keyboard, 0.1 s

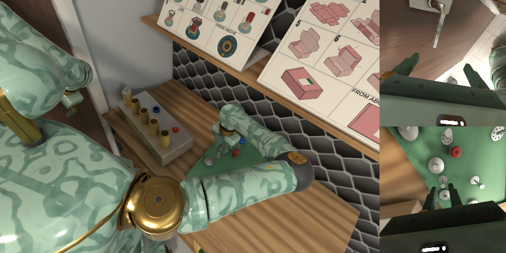R 187 700 476, 0 100 -1, 65 -1 -76, 28. L -420 490 502, -63 74 24, 60 65 -47, 110. Base. Camera 772, 6 76 64, 100 -8 0

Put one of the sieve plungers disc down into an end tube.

R> f3
